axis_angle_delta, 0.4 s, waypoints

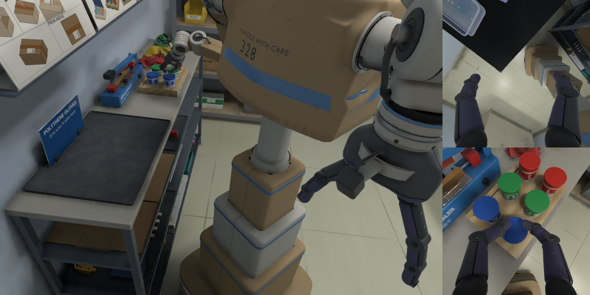R -55 -714 110, -10 -64 -77, -99 15 0, 17, tips 0 -17 147, 0 16 148. L 348 397 419, 0 0 -100, 0 -100 0, 126, tips 0 75 146, 0 -74 147. Base. Camera 638 462 722, -53 -58 -62, -77 63 6

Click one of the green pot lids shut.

right position: -5.4 -5.2 -0.2; rotation: 0.02 0.09 -1.00 0.6; gripper: 1.4; thumb: 0.0 0.1 0.0; index: 0.0 -0.1 -0.1
left position: -0.1 0.0 0.0
base: 0.0 0.0 0.0
